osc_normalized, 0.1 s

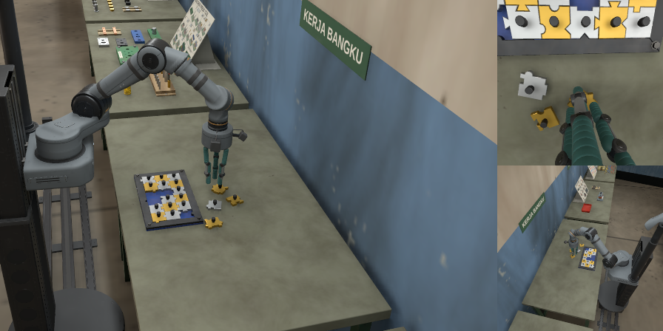R 549 -51 50, -2 1 -100, -70 71 2, 29. Base. Camera 218 -1612 1074, 24 82 -52, 97 -24 6

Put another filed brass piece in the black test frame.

[0.029, 0.007, -0.021, 0.000, -0.006, -0.036, 0.55, 0.000, 0.000, 0.000]
